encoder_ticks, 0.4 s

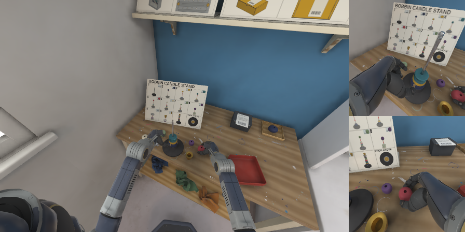R joints 16 2 -22 86 4 -36 50, 542 -116 19, 33 55 -77, 85 -52 0, 34, tips 15 21 125, 24 70 126, 7 69 126, -10 43 56, -22 42 51. L joints 46 5 -56 102 5 -53 54, 526 101 108, 30 -57 -76, -88 -48 0, 37, tips 15 -11 124, 15 -83 125, 7 -43 74, -10 -40 66, -22 -39 60. Torso joints 601. Base. Camera 114 8 706, 71 7 -70, 10 -100 0
2226,2070,1794,3027,2091,1644,2621,34,15,21,125,24,70,126,7,69,126,-10,43,56,-22,42,51,2571,2102,1406,3212,2103,1449,2659,37,15,-11,124,15,-83,125,7,-43,74,-10,-40,66,-22,-39,60,601,0,0,2048

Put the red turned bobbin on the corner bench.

2227,2068,1795,3038,2093,1633,2618,42,14,16,125,24,74,126,7,74,125,-10,43,56,-21,41,51,2518,2185,1345,3160,2054,1457,2815,32,15,-15,124,15,-79,125,7,-43,75,-10,-41,65,-21,-39,60,601,0,0,2048
